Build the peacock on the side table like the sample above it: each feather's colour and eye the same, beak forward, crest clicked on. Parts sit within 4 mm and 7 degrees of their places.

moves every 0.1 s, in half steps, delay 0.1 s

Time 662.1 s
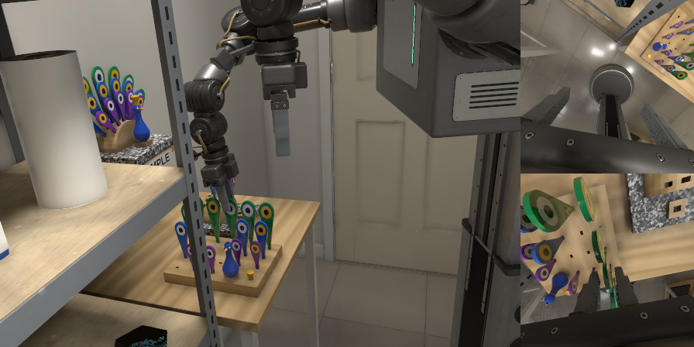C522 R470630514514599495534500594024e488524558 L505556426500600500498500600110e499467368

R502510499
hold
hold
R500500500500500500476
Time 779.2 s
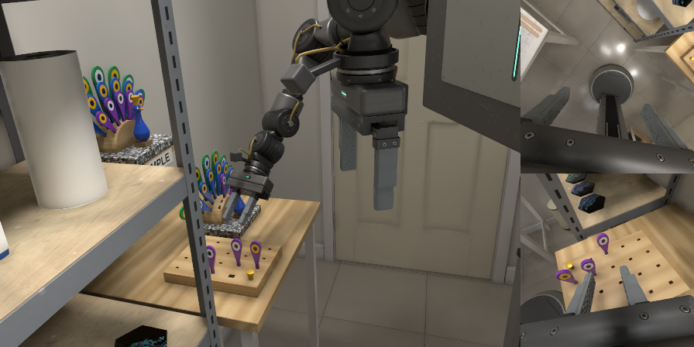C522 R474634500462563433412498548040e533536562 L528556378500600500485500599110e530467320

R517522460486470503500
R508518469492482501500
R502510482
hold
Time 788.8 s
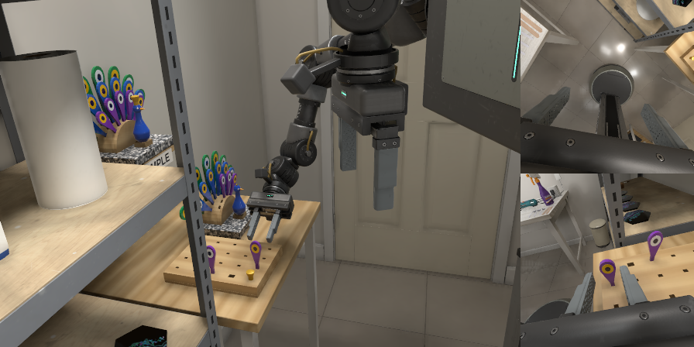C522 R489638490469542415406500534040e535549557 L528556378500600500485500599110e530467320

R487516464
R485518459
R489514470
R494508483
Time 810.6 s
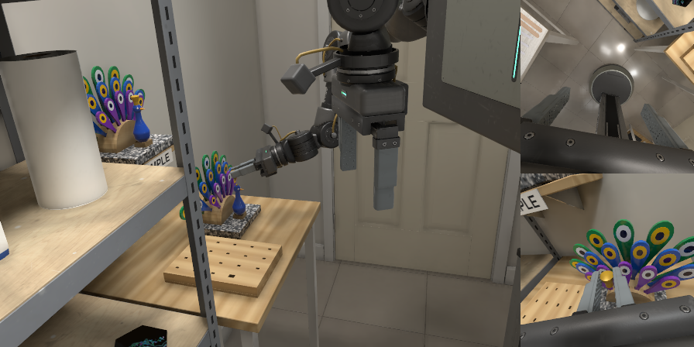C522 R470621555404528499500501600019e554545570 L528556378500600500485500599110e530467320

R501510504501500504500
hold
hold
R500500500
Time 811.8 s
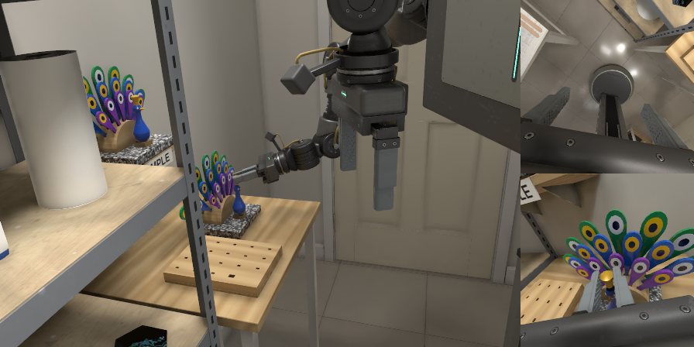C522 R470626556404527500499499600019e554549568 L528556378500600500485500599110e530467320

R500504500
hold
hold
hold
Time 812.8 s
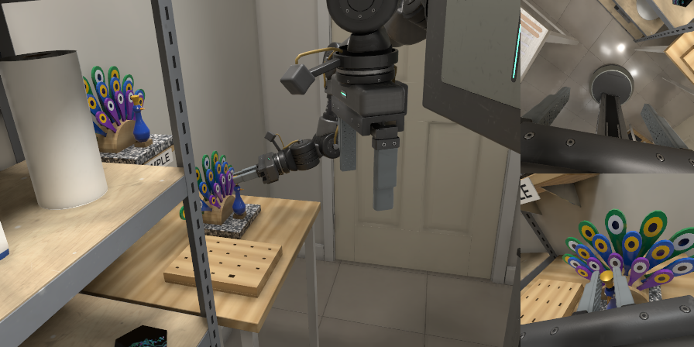C522 R470625557404527500499499600019e554549568 L528556378500600500485500599110e530467320

R499506498
R502508499
R500508500
hold
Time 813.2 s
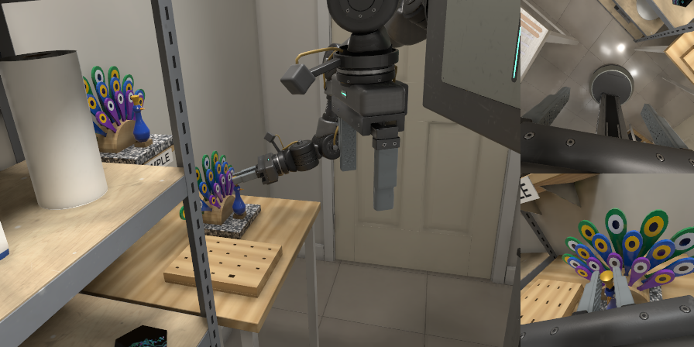C522 R470626557404527500499499600019e554550567 L528556378500600500485500599110e530467320

hold
hold
hold
R500506500
R500502500
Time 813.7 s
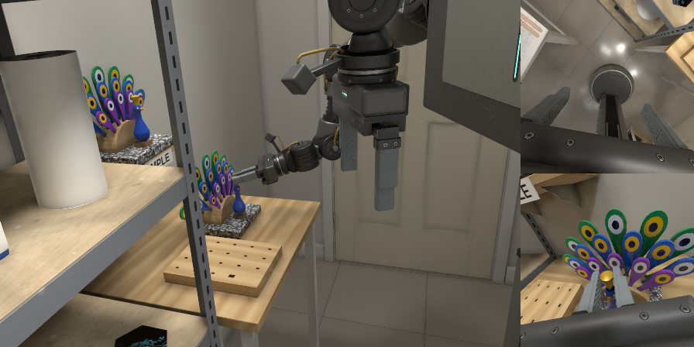C522 R470626557404526500499499600019e554550567 L529556378500600500485500599110e530467320

R500496500
R500494500
R501496502
R503500501
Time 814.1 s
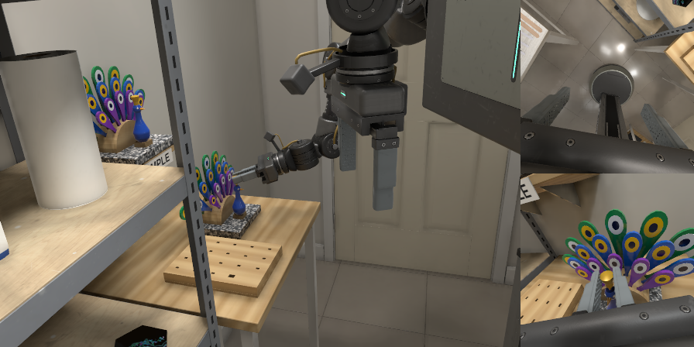C522 R470625557404527500499499600019e554549568 L528556378500600500485500599110e530467320

R502504499
R500506500
R500508500
R502508499
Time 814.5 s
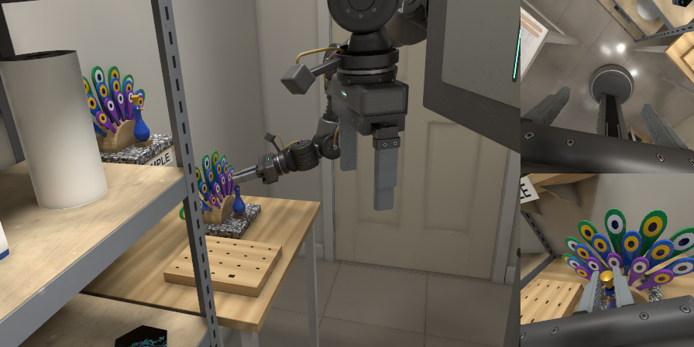C522 R470626557404527500499499600019e554550567 L528556378500600500485500599110e530467320

hold
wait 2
R500508500
R500504500
R500498500
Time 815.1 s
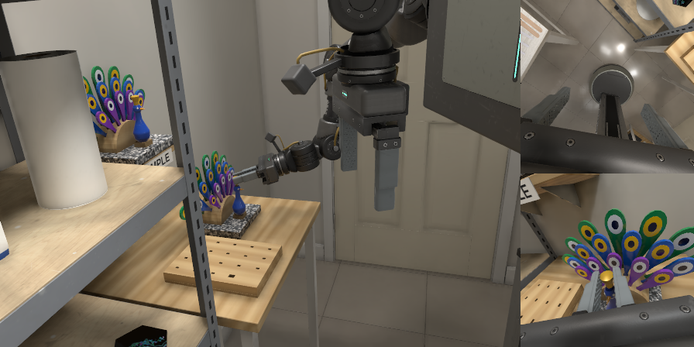C522 R470626557403526500499499600019e554550567 L529556378500600500485500599110e530467320

R500494500
R499494498
R500498496
R500502496
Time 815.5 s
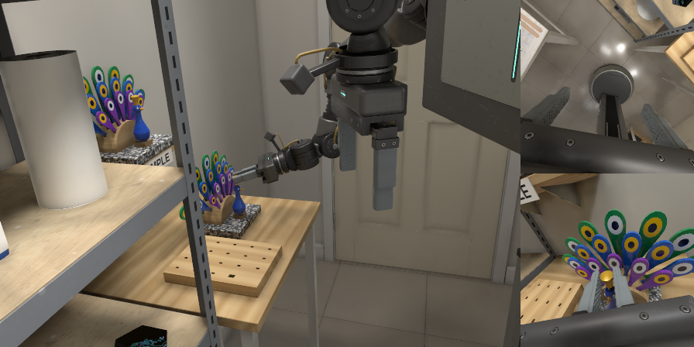C522 R470625557404527500499499600019e554549568 L528556378500600500485500599110e530467320

R501506497
R500508500
R500508500
R500508500
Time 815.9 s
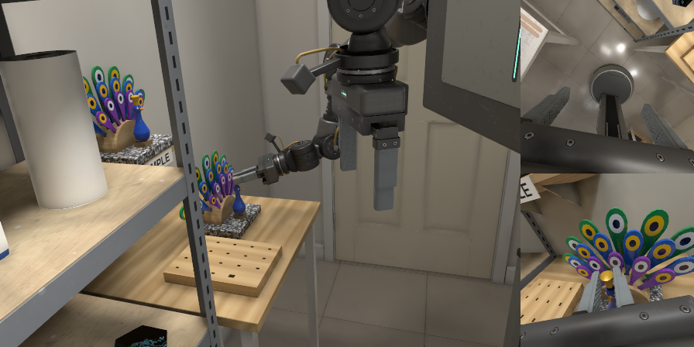C522 R470626556404527500499499600019e554550567 L528556378500600500485500599110e530467320

hold
hold
hold
R500502500
R500506500
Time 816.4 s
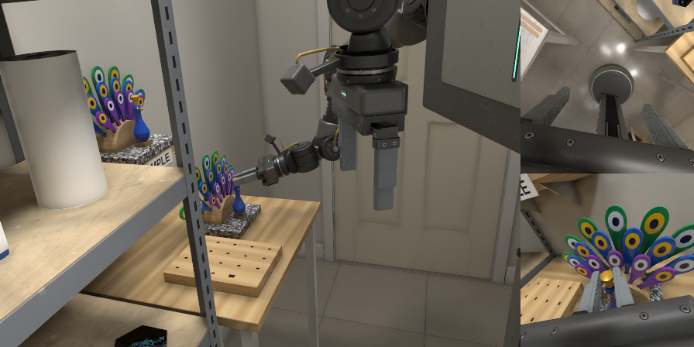C522 R470627556404527500499499600019e554551567 L528556378500600500485500599110e530467320

R501512497
R501516497
R502520499
R500524500
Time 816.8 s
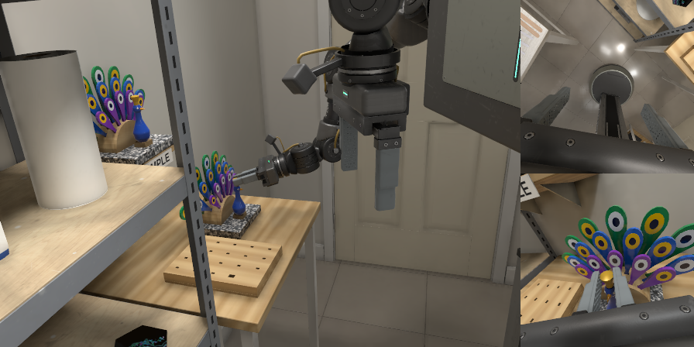C522 R470627556403525500500499600019e554553566 L529556377500600500485500599110e530467320

R500524500
hold
hold
R501514497
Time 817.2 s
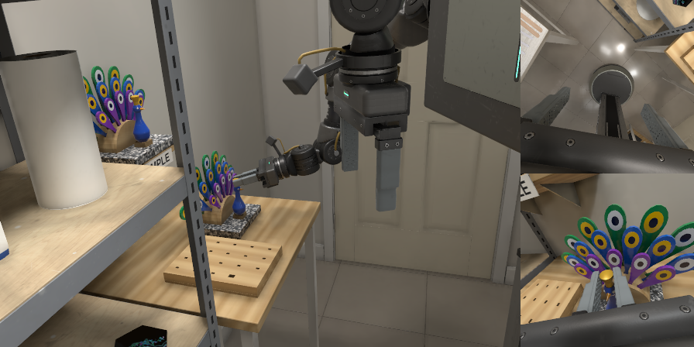C522 R470628556403525500500499600019e554553565 L529556377500600500485500599110e530467320

R501510497
R499504498
R500500500
hold
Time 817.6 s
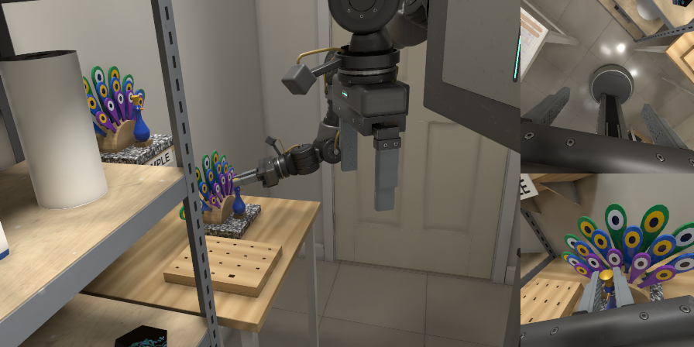C522 R470628556404526500500498600019e554552566 L529556378500600500485500599110e530467320

R502498499
hold
hold
hold
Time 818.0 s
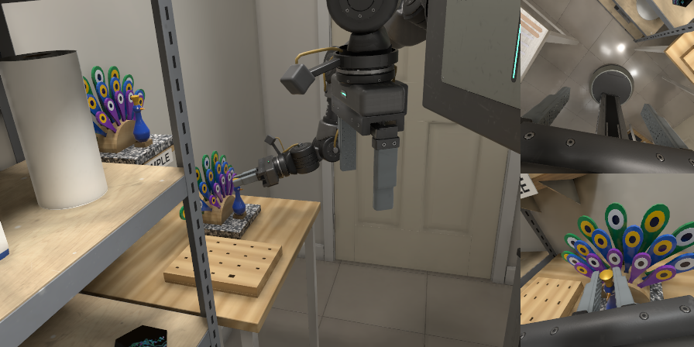C522 R470628556404527500499499600019e554551567 L528556378500600500485500599110e530467320

R500500500500500500513
hold
hold
hold
R504498500
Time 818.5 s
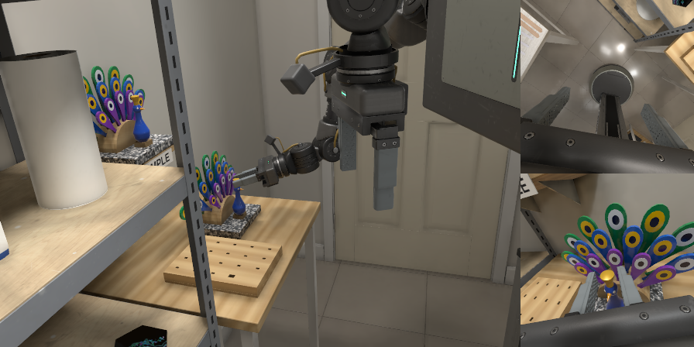C522 R470628556404527500499499600032e554551567 L528556378500600500485500599110e530467320

R523494500
R547488500e513486512
R570478493e521480518
R582470487499500503510
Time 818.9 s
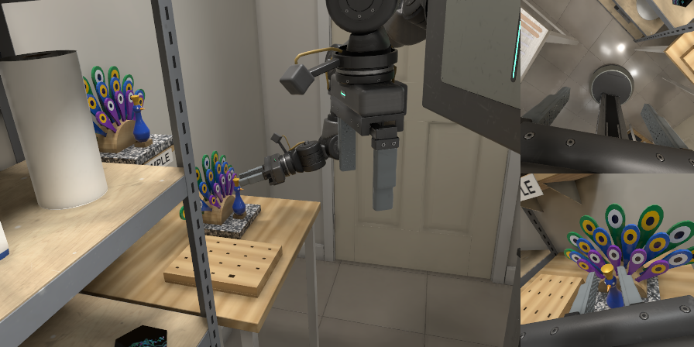C522 R478625556404527500499499600032e557548569 L528556378500600500485500599110e530467320

R592468477e542482523
R590466471e551486522
R581468470e549488518
R567472473e541492513
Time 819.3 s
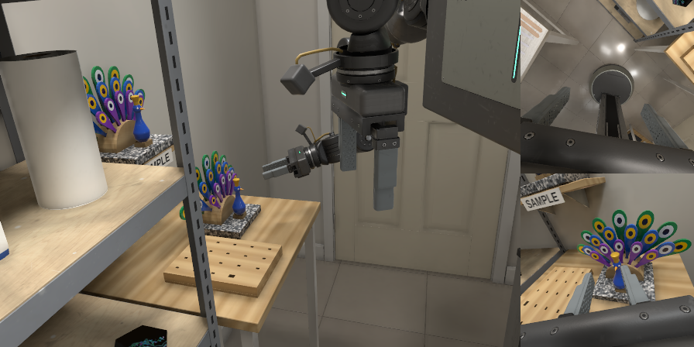C522 R497619550404527500500499600042e566545573 L528556378500600500485500599110e530467320

R550478479e533496509
R535486485e525498506
R518492491
hold
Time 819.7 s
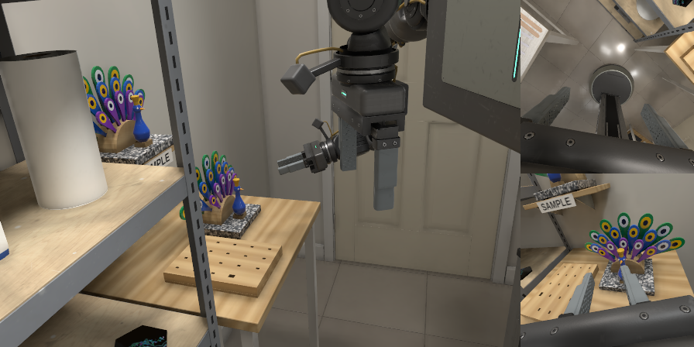C522 R504615547404527500499499600042e571544574 L528556378500600500485500599110e530467320

hold
hold
hold
hold
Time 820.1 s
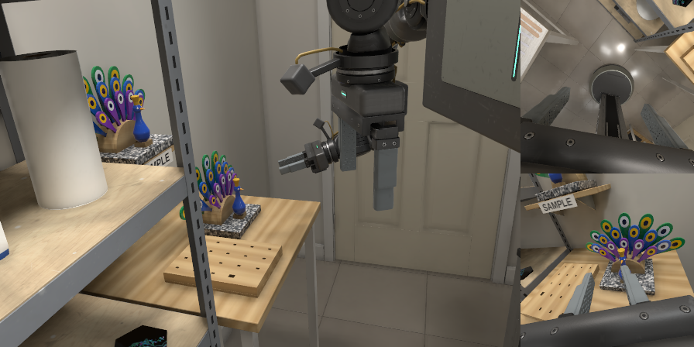C522 R504615547404526500499499600042e571545574 L528556378500600500485500599110e530467320

hold
hold
hold
hold
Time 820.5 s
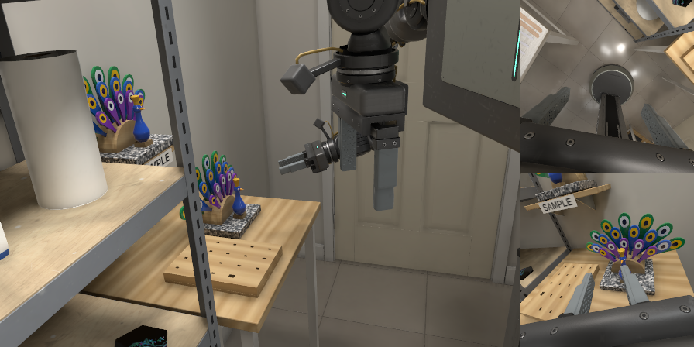C522 R504615547404526500499499600042e571545574 L528556378500600500485500599110e530467320

done
